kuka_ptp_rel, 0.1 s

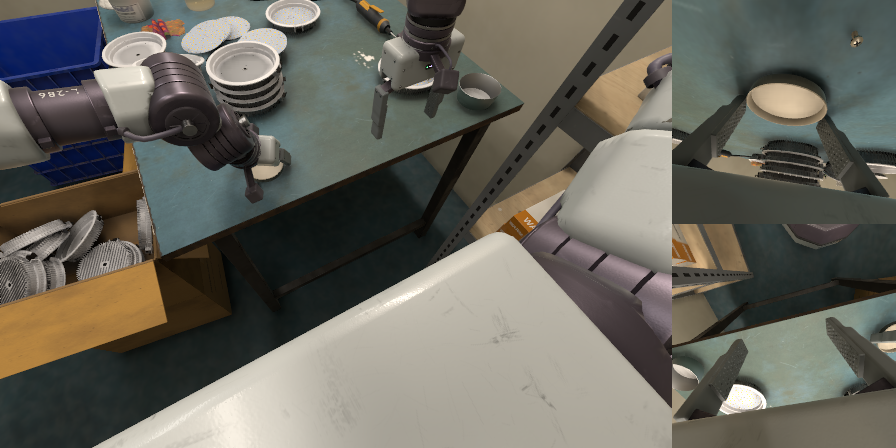R joints -32 135 30 120 -61 26 151, 425 -334 137, 0 0 -100, 0 100 0, 104. L joints 94 5 -105 97 -57 -27 146, 570 -97 15, 48 -29 -82, 52 86 0, 92. Torso joints 571. Camera 113 -32 505, 43 -23 -87, -46 -89 0

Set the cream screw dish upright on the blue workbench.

R: PTP_REL {A1 -0.04, A2 -0.02, A3 0.01, A4 0.09, A5 0.03, A6 -0.11, A7 0.08}
L: PTP_REL {A1 0.54, A2 0.07, A3 0.00, A4 0.33, A5 -0.16, A6 0.34, A7 0.42}
L: GRIP(92.8)
